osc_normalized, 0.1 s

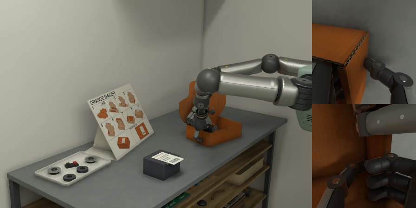R 648 128 55, 6 27 -96, 11 96 27, 0, tips 0 -1 145, 23 11 108, 0 11 108, -23 11 108. L 573 169 30, 15 -30 -94, 16 95 -27, 4, tips 0 7 141, 23 -15 146, 0 -15 146, -23 -15 146. Base. Camera -544 1649 721, 67 -69 -27, -71 -70 2

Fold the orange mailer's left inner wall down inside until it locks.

[0.003, 0.005, 0.037, 0.000, 0.000, 0.000, 1.00, 0.000, 0.000, 0.000, 0.000, 0.000, 0.000, 0.000, 0.000, 0.000, 0.000, 0.000, 0.000, 0.002, 0.000, -0.002, 0.000, 0.000, 0.000, 1.00, 0.000, 0.000, 0.000, 0.000, 0.000, 0.000, 0.000, 0.000, 0.000, 0.000, 0.000, 0.000, 0.000, 0.000, 0.000]
